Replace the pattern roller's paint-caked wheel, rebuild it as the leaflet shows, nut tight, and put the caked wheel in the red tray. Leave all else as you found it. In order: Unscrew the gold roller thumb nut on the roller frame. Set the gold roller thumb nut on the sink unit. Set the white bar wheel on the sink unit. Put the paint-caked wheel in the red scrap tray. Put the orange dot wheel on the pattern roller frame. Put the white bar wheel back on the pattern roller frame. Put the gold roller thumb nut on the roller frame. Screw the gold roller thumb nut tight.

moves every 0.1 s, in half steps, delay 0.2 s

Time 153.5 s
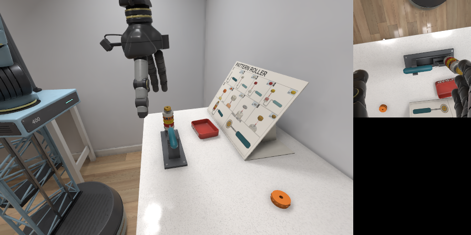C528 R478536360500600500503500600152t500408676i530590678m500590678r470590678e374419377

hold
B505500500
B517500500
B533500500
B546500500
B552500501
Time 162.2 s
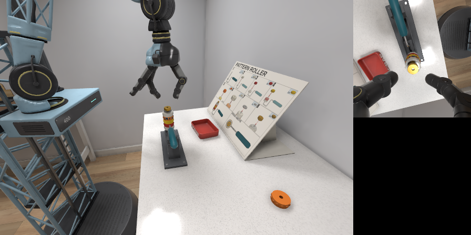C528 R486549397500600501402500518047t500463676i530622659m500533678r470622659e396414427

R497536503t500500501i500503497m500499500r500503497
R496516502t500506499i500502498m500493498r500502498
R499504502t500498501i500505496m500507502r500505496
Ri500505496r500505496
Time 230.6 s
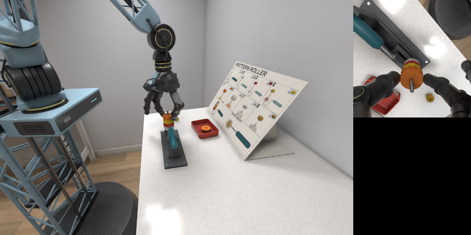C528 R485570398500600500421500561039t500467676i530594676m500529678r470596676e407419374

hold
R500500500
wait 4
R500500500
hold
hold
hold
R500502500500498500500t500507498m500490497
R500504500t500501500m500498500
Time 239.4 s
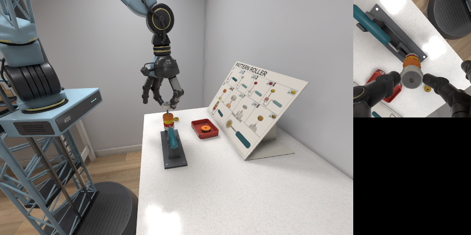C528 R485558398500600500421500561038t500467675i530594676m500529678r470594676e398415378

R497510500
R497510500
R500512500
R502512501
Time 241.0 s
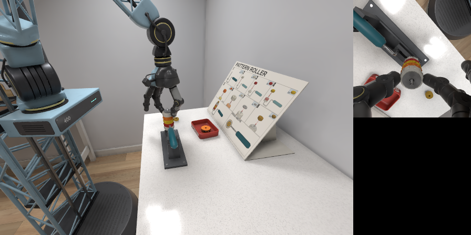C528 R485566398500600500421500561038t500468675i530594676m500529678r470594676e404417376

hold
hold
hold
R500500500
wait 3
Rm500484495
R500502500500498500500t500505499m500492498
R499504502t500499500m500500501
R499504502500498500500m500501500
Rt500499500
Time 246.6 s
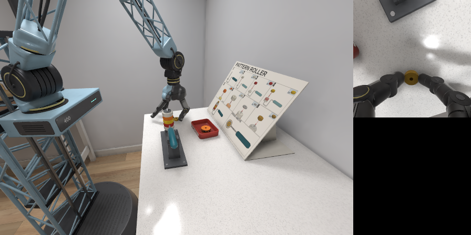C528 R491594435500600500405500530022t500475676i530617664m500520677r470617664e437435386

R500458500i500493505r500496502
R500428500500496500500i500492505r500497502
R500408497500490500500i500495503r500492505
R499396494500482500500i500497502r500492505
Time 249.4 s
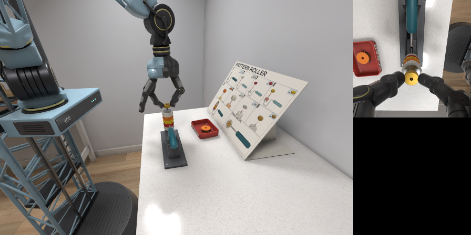C528 R485558398500600500401500487022t500475676i530596676m500520677r470595676e399420362

R498504499
R500508500
R500512500
R500512500
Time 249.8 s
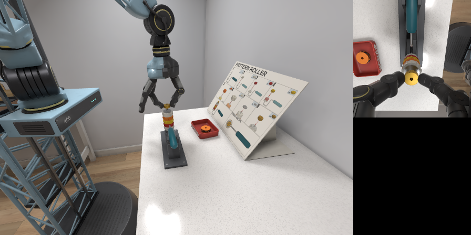C528 R484559398500600500401500487022t500475676i530596676m500520677r470595676e399420362

R500508500
hold
R500500500
hold
hold
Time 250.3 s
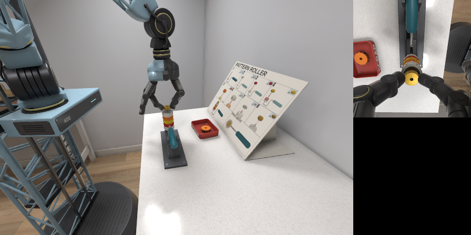C528 R485560398500600500401500487022t500476675i530596676m500520677r470595676e400420362

R500500500
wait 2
R500500500500542500500
R500500500500582500500
R499500502500598500500
R500500500500596500500
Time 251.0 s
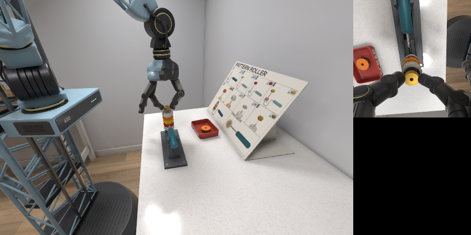C528 R485560398500600500400500508022t500476675i530596676m500520677r470595676e400420363

R500500500500594500500
R500500500499594502500
R500500500499596502500
R501500498500594500500
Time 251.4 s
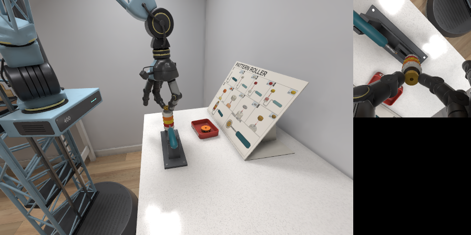C528 R484560398500600500430500571022t500476675i530596676m500520677r470596676e399416373

R500500497500592500500
R498500499500590500500
R501500498500590500500
R501502498500590500500
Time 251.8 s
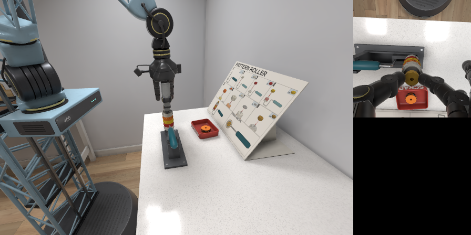C528 R484560398500600500492500600022t500476675i530596676m500521678r470596676e399415381

R500502497500590500500
R498500499499590502500
R498500499499590502500
R501502498500588500500
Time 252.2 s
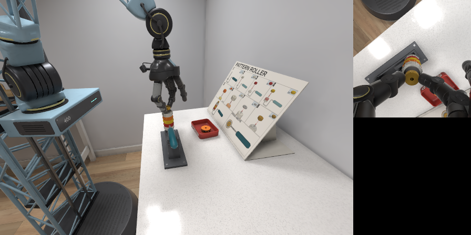C528 R485560398500600500556499583022t500476675i530596676m500521678r470596676e399414386

R498500499500588500500
R498500499500588500500
R498502499499586502500
R498502499499586502500
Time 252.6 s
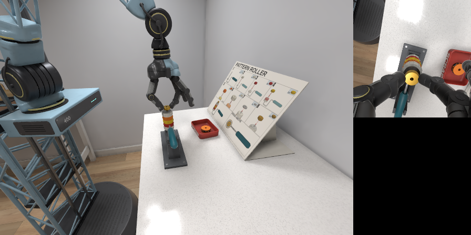C528 R484560398500600500595500530022t500476675i530596676m500521678r470596676e399413390

R500502500500588500500
R498500499500588500500e501500508
R498500499500586500500
R500502500500586500500
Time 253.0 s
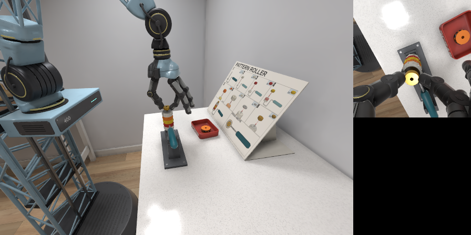C528 R485560398500600500594500466021t500476675i530596676m500521678r470596676e399413394

R500502500500588500500
R500502500500588500500
R500500500500586500500
R500500500500586500500
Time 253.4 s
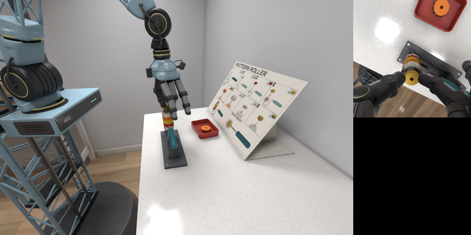C528 R485560398500600500554500416021t500476675i530596676m500521678r470596676e400413396

R500502500500588500500
R500502500500588500500
R500500500500586500500
R500500500500586500500
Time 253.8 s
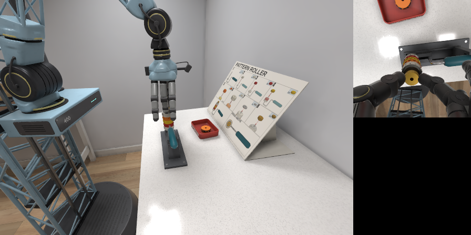C528 R485560398500600500491500400021t500476675i530596676m500521678r470596676e400413400

R500502500500588500500
R500502500500588500500
R500500500500586500500
R500502500500586500500
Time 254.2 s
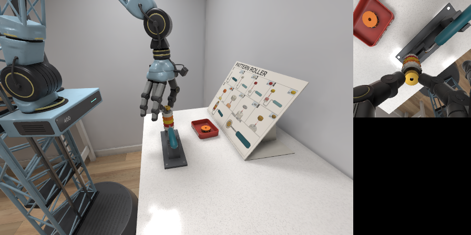C528 R484560398500600500432500426021t500476675i530596676m500521678r470596676e400413403

R500502500500572500500e502502504
R500500500500542500500
R500500500500520500500
R500502500500514500500
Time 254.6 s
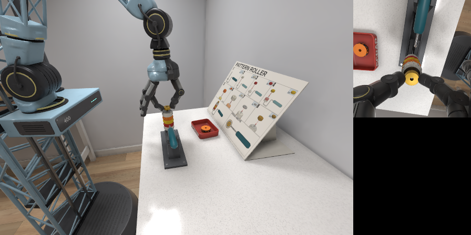C528 R484561398500600500403500474021t500476675i530596676m500521678r470596676e400413405

R500502500500514500500
R500500500500514500500
R500500500500514500500
R500502500500514500500
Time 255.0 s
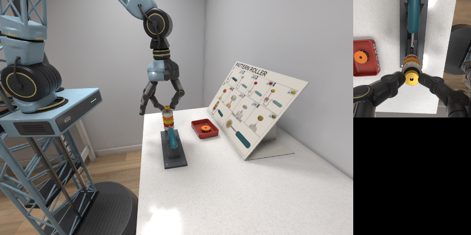C528 R484561398500600500401500485021t500476675i530596676m500521678r470596676e400413406

R500502500500514500500
R500500500500516500500e504500511
R500502500500516500500e505502522
R500502500500514500500e504504532
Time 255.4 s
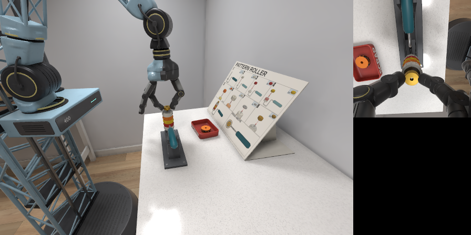C528 R484561398500600500400500496021t500476675i530596676m500521678r470596676e400413406

R500502500500514500500e503506537
R500502500500514500500e505506541
R500500500500514500500e505506541
R500500500500510500500
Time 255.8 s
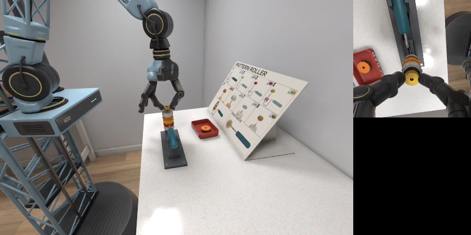C528 R484561398500600500400500507021t500476675i530596676m500521678r470596676e400413412

hold
hold
hold
Rt500507498i500499500m500488496r500499500e502502510
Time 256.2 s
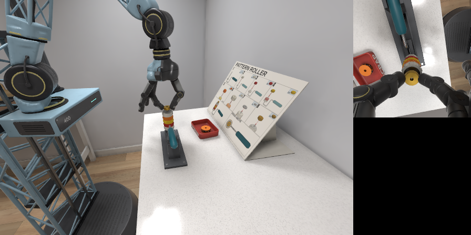C528 R484561398500600501401500513021t500476675i530596676m500521678r470596676e401414417

Rt500502499i500499500m500497499r500499500
Rt500499500i500501500m500501500r500501500
R500502500500492500500i500501500r500501500
R500502500500462500500t500499500m500501500
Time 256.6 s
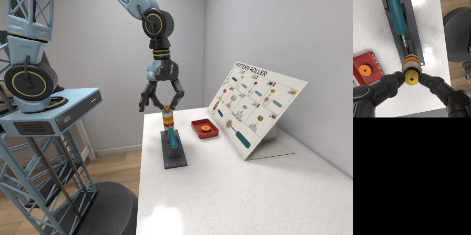C528 R484561398500600500401500513023t500475676i530595676m500521678r470594676e401414419

R500500500500430500500t500499500
R501500498500414500500t500496500m500503500
R500500500500410500500t500493500i500512494m500507500r500512494
R500500500500410500500i500517490r500517491
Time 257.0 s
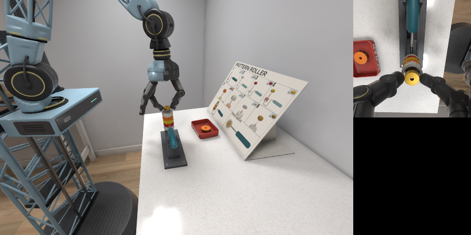C528 R484561398500600500403500478027t500474676i530596676m500523678r470596676e401414417

R500500500500410500500t500497500i500516490m500504500r500520488
R500500500501410498500i500511492r500515490
R500500500501412498500i500512491r500511491
R500500500500412500500i500510492r500508493
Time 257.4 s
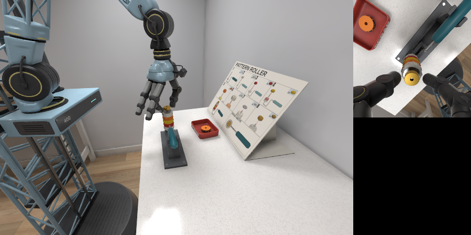C528 R485561398500600500438500422038t500468676i530612667m500530678r470614666e401414413

R500500500500412500500i500508494
R500500500500412500500
R498500499500410500500r500505496
R500500500500410500500r500505496
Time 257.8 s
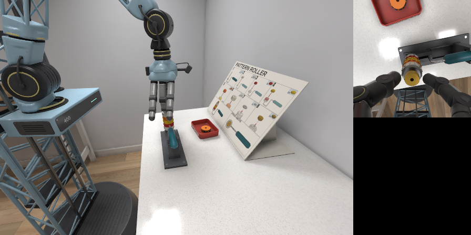C528 R485561398500600500499500400038t500468676i530624658m500530678r470621661e401413409

R500500500500412500500i500501499
R500500500500412500500r500501499
R500500500500412500500r500501499
R500500500500412500500i500502498
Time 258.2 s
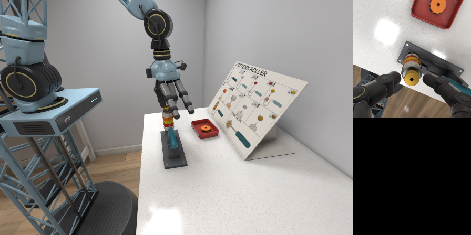C528 R485561398500600500562500421038t500468676i530623658m500530678r470624658e400413406

R498500499502410501500
R498500499502410501500
R500500500500412500500
R500500500500412500500
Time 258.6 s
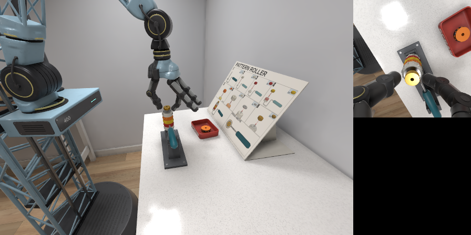C528 R484561398500600500597500477038t500468676i530623659m500530678r470623658e400413402

R500500500500412500500
R500502497500412500500
R500502500500412500500
R500500500500410500500
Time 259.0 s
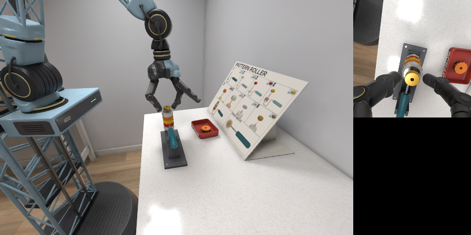C528 R485561398500600500591500542038t500468676i530623659m500530678r470623658e400413399

R500500500500410500500
R500500500502412501500
R500500500502412501500
R500500500500412500500
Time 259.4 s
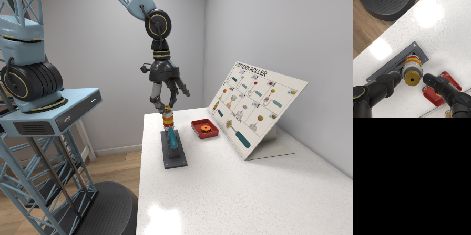C528 R485561398500600500545500589038t500468676i530623659m500530678r470623658e400413396

R500500500501412498500
R500500500500410500500
R500502500500410500500
R500502500500412500500
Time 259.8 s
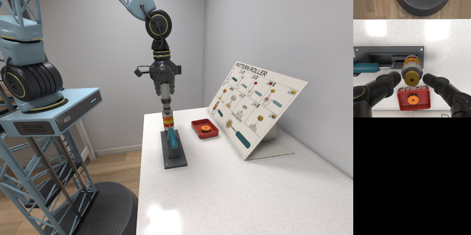C528 R484561398500600500480500598038t500468676i530623659m500530678r470623658e400413392

R500500500500412500500
R500498500500412500500
R500500500501412498500
R500500500501412498500
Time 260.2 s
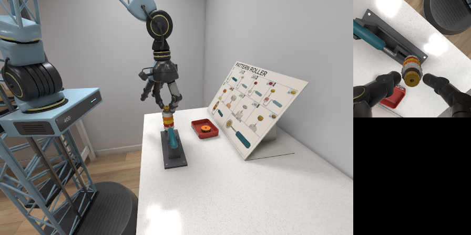C528 R484561398500600500424500565038t500468676i530623659m500530678r470623658e400414389

R500500500500430500500
R500500500500466500500
hold
hold
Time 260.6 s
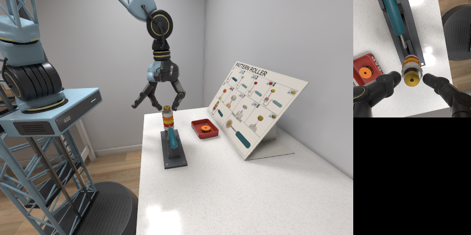C528 R485561398500600500401500514038t500468676i530623659m500530678r470623658e400414384

Rt500501500i500502498m500498500
Rt500505500m500495500
Rm500495500
Rt500505500m500495500
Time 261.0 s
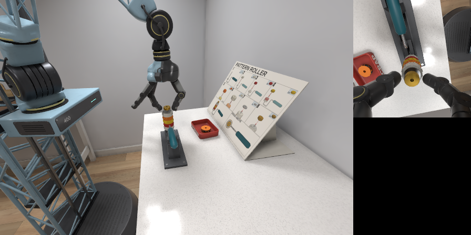C528 R485561398500600500401500514037t500468676i530622659m500529678r470623658e400414384

Rt500505500m500495500
Rt500504500m500495500
Rt500504500m500495500
Rt500502500m500496499r500501499
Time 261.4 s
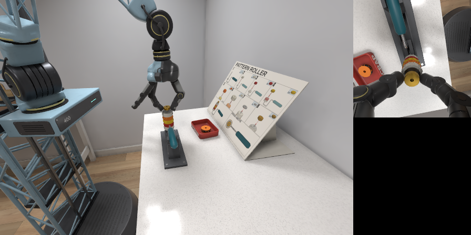C528 R485561398500600500401500514026t500474676i530622660m500523678r470623658e400414384

Rt500506498i500499500m500490496r500498501
Rt500510496i500496503m500484493r500494505
R500500500500506500500t500511496i500493506m500483493r500492507
R500500500500536500500t500512496i500494505m500482494r500493505
R500500500500570500500i500495503m500483494r500494504
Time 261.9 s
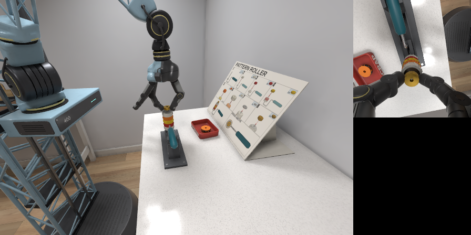C528 R485561398500600500401500514022t500476676i530616664m500521678r470617664e400414384

R500500500500588500500i500496503r500495503
R500500500500590500500i500497502r500493504
R500500500500590500500r500493505
R498500499500590500500r500492504
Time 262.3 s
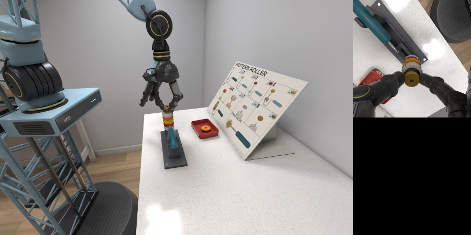C528 R485562398500600500421500561022t500476675i530607671m500521678r470609669e400414387

R498500499500590500500
R500500500499588502500i500499501r500500499
R500500500500588503500r500497501
R501500498500590500500i500499500r500494503
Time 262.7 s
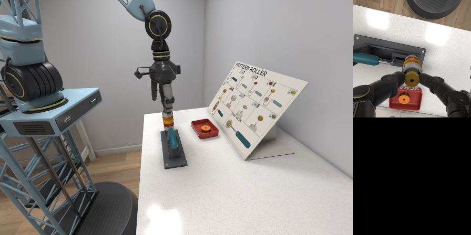C528 R484562398501600500476500597022t500476675i530608670m500521678r470600674e400413391

R500500497500590500500
R498500499500588500500
R500500500500588500500
R500500500500590500500
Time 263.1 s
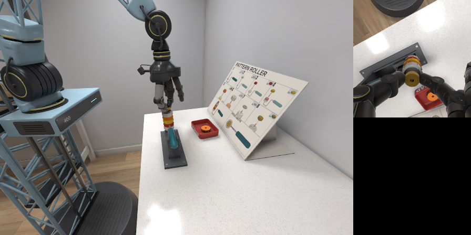C528 R484562398500600500542500591022t500476675i530602674m500521678r470596676e400413395

R500500500499590502500
R498500499499590502500
R498500499500588500500
R498500499500588500500
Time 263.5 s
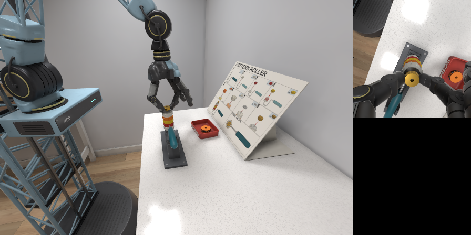C528 R485562398500600500589500546022t500476675i530601674m500521678r470595676e401413398

R500500500500590500500
R500500500500590500500
R498500499500590500500
R500500500499590502500
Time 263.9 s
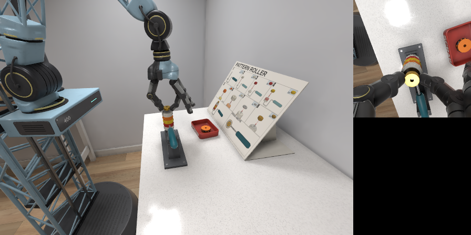C528 R485562398501600500598500480022t500476675i530601674m500521678r470595676e400413401

R500500500500588503500
R500500500500588500500
R498500499500590500500
R498500499500590500500
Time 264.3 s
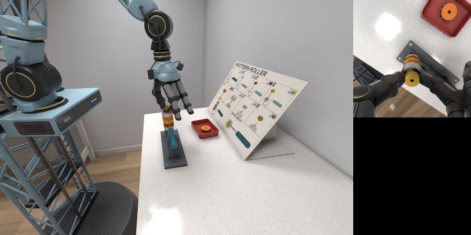C528 R485562398500600500565500424022t500476676i530601674m500521678r470595676e401413405

R500500500500588500500
R500500500500588500500
R500500500500590500500
R500500500500590500500
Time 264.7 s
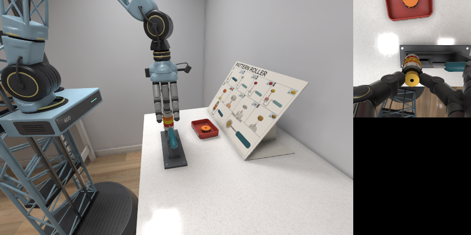C528 R484562398500600500504500400022t500476676i530601674m500521678r470595676e401413408

R500500500500590500500
R500500500500588500500
R500500500500588500500
R500500500500590500500
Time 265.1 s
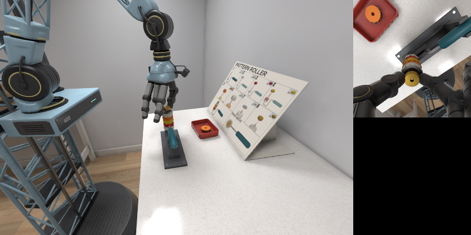C528 R484562398500600500440500420022t500476676i530601674m500521678r470595676e401414412

R500500500500590500500
R500500500500590500500
R500500500500590500500
R500500500500568500500
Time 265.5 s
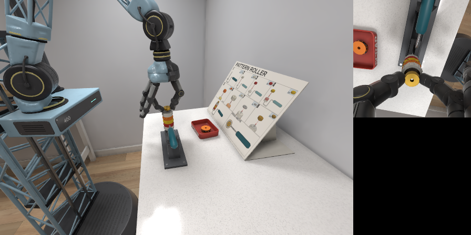C528 R484562398500600500403500474022t500476676i530601674m500521678r470595676e402414416

R500500500500532500500
R500500500500508500500
hold
hold
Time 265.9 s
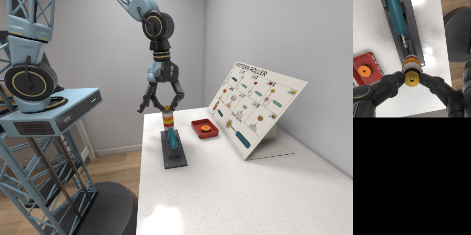C528 R484562398500600500401500514022t500476676i530601674m500521678r470595676e402415419

R500500500500498500500t500506498i500504498m500491497e499502510
Rt500501500i500501500m500499500e501504514
R500500500500498500500t500499500m500501500
R500500497499492502500t500499500
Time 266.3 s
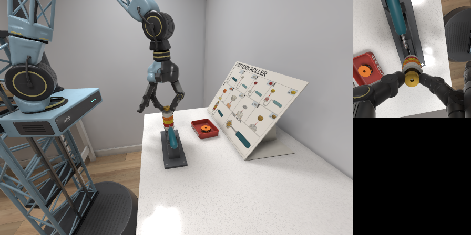C528 R485562398500600501401500513022t500476676i530602674m500521678r470595676e402415420

R498500499500460500500t500499500m500500499
R500500500500426500500t500499500i500503498m500501500r500502499
R500500500500412500500t500495500i500507496m500505500r500507497
R500500500500410500500t500492500i500513492m500507500r500517491
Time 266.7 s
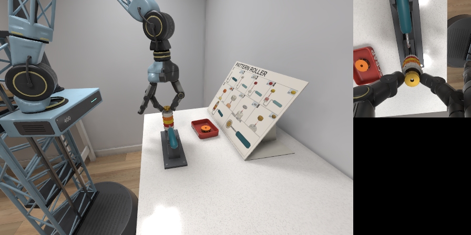C528 R484562398500600500400500493026t500474676i530600675m500523678r470595676e402415420

R500500500500410500500t500493500i500518488m500506500r500517490
R498498499500410500500t500497500i500512491m500503500r500515490
R500498500501410498500i500514489r500511492
R500500500501412498500t500501500i500511491r500511491
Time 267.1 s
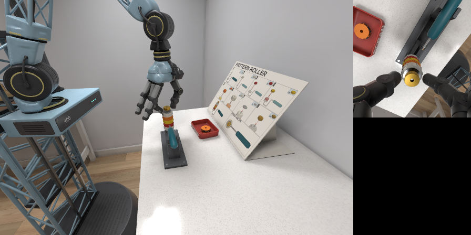C528 R484562398500600500427500432039t500468676i530611668m500530678r470611668e402414416

R500500500500412500500
R500500500500412500500r500504496
R500500500500412500500i500503497r500505496
R498500499500410500500
